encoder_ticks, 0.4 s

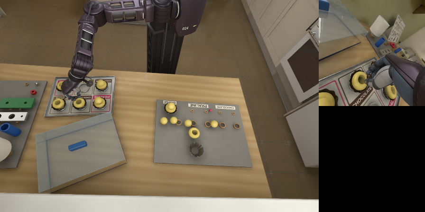R joints 89 110 -99 85 -125 65 -106, 228 -695 87, 0 0 -100, 5 -100 0, 8, tips 13 27 105, 20 48 106, 5 47 106, -8 34 49, -18 34 44. Torso joints 644. Base. Camera 754 -566 770, -40 28 -87, 46 89 7
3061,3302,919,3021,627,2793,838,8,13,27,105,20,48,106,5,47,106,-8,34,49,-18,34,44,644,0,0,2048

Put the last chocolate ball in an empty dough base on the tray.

3060,3299,915,3022,624,2791,845,0,14,35,102,19,44,104,5,43,104,-8,34,50,-18,34,44,644,0,0,2048
